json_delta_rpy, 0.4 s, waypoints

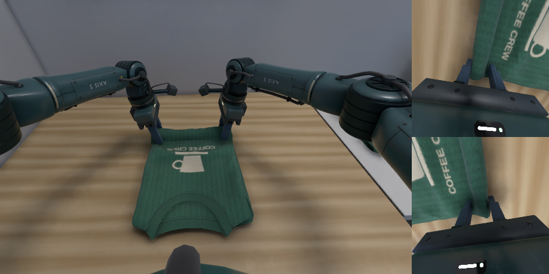R 606 -106 34, -1 17 -98, 100 2 -1, 37. L 608 97 36, -2 -19 -98, -100 1 1, 37. Base. Head -5 42. Camera 113 -7 464, 74 -7 -67, -9 -100 0

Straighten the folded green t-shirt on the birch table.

{"right": {"position": {"x": 27.0, "y": 0.6, "z": 3.0}, "rotation": {"roll": 0.4, "pitch": -7.6, "yaw": -0.1}}, "left": {"position": {"x": 27.1, "y": -0.3, "z": 2.7}, "rotation": {"roll": 0.1, "pitch": -7.0, "yaw": -0.1}}, "base": {"forward": 0.1, "left": 0.0, "turn_left": 0.0}}
